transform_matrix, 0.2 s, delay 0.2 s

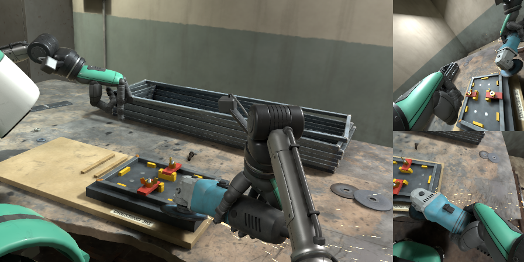R 499 -247 128, -36 36 -86, 89 -14 -43, 27, tips 22 29 122, 19 78 124, 4 65 124, -12 64 120, -28 69 109. L 582 111 215, 24 -24 -94, -69 64 -34, 0, tips 21 -44 80, 18 -45 124, 6 -44 74, -10 -40 66, -23 -38 60. Base. Camera 6 -509 500, 77 53 -35, 59 -80 7
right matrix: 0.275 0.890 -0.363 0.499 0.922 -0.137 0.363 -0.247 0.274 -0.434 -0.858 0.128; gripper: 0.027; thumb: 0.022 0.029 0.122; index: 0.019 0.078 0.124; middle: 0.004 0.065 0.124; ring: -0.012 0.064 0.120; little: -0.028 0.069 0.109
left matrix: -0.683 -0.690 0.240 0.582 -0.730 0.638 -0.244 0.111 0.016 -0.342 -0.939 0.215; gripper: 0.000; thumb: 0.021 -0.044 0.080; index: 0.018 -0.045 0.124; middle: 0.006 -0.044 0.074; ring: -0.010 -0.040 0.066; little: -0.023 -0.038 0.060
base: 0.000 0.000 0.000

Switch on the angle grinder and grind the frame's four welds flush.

right matrix: 0.278 0.890 -0.362 0.502 0.923 -0.142 0.358 -0.243 0.267 -0.433 -0.861 0.133; gripper: 0.012; thumb: 0.023 0.064 0.106; index: 0.020 0.049 0.117; middle: 0.005 0.057 0.121; little: -0.027 0.068 0.109
left matrix: -0.683 -0.690 0.241 0.581 -0.730 0.638 -0.245 0.112 0.015 -0.343 -0.939 0.216; index: 0.017 -0.047 0.124; ring: -0.010 -0.040 0.067
